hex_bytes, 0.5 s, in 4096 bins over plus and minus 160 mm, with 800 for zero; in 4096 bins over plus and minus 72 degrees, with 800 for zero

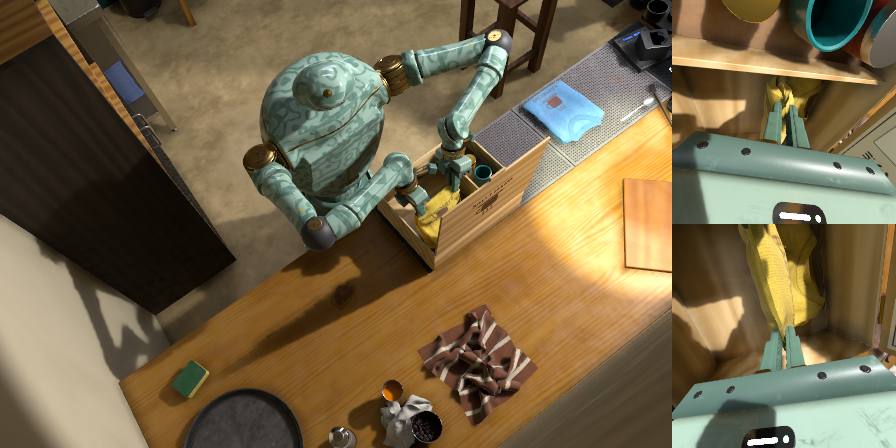R 29 1526 776, 27 95 -18, 56 -31 -77, 7. L 133 1528 851, 0 92 -38, 56 -32 -76, 8. Base. Camera 1650, -13 89 44, 99 15 0

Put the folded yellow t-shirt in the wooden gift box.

7E36498C48A27FB815F4C82C6428C289F7FC7DCF53800800800
